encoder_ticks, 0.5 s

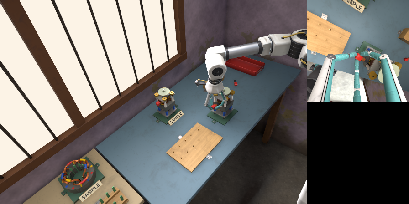R joints 108 48 -105 95 -89 86 -40, 567 -223 138, 9 -10 -99, -7 -99 10, 16, tips 0 -11 199, 12 9 200, -16 4 200. Torso joints 313. Base. Camera 95 497 1004, 59 -43 -68, -69 -71 -15
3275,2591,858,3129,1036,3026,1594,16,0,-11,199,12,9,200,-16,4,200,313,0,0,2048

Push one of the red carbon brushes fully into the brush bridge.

3275,2588,859,3127,1036,3027,1595,0,0,-7,199,6,2,198,-10,1,198,313,0,0,2048
